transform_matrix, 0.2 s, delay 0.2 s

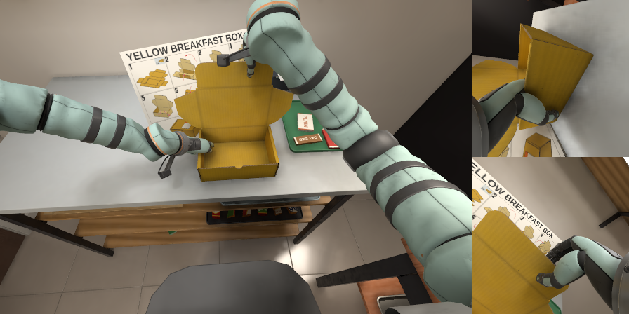R 575 -71 1134, 31 0 -95, 95 1 31, 28, tips 13 19 105, 18 60 106, 4 59 105. L 520 76 880, 52 6 -85, -12 99 0, 4, tips 10 -34 103, 18 -50 104, 4 -51 105. Base. Camera 112 -6 1403, 58 -4 -81, -7 -100 1
right matrix: -0.007 0.952 0.306 0.575 1.000 0.008 -0.002 -0.071 -0.005 0.306 -0.952 1.134; gripper: 0.028; thumb: 0.013 0.019 0.105; index: 0.018 0.060 0.106; middle: 0.004 0.059 0.105
left matrix: -0.848 -0.122 0.515 0.520 -0.103 0.993 0.065 0.076 -0.519 0.001 -0.855 0.880; gripper: 0.004; thumb: 0.010 -0.034 0.103; index: 0.018 -0.050 0.104; middle: 0.004 -0.051 0.105
base: 0.000 0.000 0.000

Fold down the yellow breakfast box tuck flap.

right matrix: -0.008 0.952 0.306 0.576 1.000 0.009 -0.002 -0.071 -0.005 0.306 -0.952 1.132; gripper: 0.018; thumb: 0.013 0.024 0.105; index: 0.018 0.054 0.106; middle: 0.004 0.054 0.105
left matrix: -0.843 -0.120 0.524 0.520 -0.102 0.993 0.063 0.077 -0.528 0.000 -0.849 0.876; gripper: 0.000; thumb: 0.014 -0.051 0.096; index: 0.017 -0.043 0.102; middle: 0.004 -0.041 0.101
